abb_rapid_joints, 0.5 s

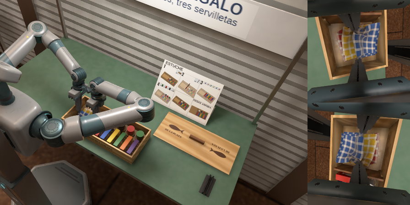R joints 95 45 -102 132 99 -82 -3, 393 -189 71, -21 0 -98, 98 -2 -21, 2. L joints 105 6 -112 114 110 -63 11, 393 -58 72, -21 0 -98, -98 -3 21, 2. Torso joints 694. Base. Camera -308 -882 1390, 59 26 -77, 49 -87 8
T_ROB_R: MoveAbsJ [94.7,45.0,-102.1,132.3,98.8,-81.8,-3.2], vmax, fine, tool0;
T_ROB_R: g_MoveTo 1.7;
T_ROB_L: MoveAbsJ [105.4,5.5,-111.6,114.2,109.6,-63.4,10.7], vmax, fine, tool0;
T_ROB_L: g_MoveTo 1.8;
Set_torso [694.2];
Set_base [0.0,0.0,0.0];

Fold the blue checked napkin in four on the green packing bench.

T_ROB_R: MoveAbsJ [93.4,44.8,-102.9,131.4,91.7,-80.7,-3.1], vmax, fine, tool0;
T_ROB_R: g_MoveTo 2.9;
T_ROB_L: MoveAbsJ [105.5,4.6,-114.0,113.4,103.4,-62.1,12.7], vmax, fine, tool0;
T_ROB_L: g_MoveTo 2.8;
